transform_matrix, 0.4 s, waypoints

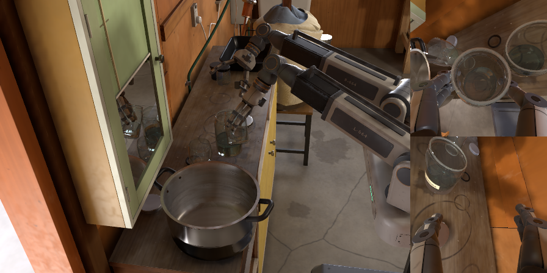R 676 -313 215, 56 54 -63, 78 -7 63, 126, tips 0 -75 146, 12 74 147, -12 74 147. L 601 -45 196, 52 29 -80, -17 -88 -43, 67, tips 0 44 145, 12 -40 147, -12 -40 146. Camera 390 1185 1013, 21 -80 -57, -98 -21 -7
right matrix: -0.292 0.776 0.558 0.676 0.841 -0.069 0.537 -0.313 0.455 0.627 -0.633 0.215; gripper: 0.126; thumb: 0.000 -0.075 0.146; index: 0.012 0.074 0.147; middle: -0.012 0.074 0.147
left matrix: 0.838 -0.175 0.517 0.601 -0.364 -0.884 0.292 -0.045 0.406 -0.433 -0.805 0.196; gripper: 0.067; thumb: 0.000 0.044 0.145; index: 0.012 -0.040 0.147; middle: -0.012 -0.040 0.146

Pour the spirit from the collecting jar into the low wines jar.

right matrix: -0.291 0.778 0.557 0.676 0.836 -0.077 0.543 -0.313 0.465 0.624 -0.628 0.215
left matrix: 0.768 -0.386 0.512 0.629 -0.612 -0.677 0.408 -0.062 0.189 -0.626 -0.756 0.210; gripper: 0.052; thumb: 0.000 0.008 0.135; index: 0.012 -0.010 0.140; middle: -0.012 -0.009 0.139
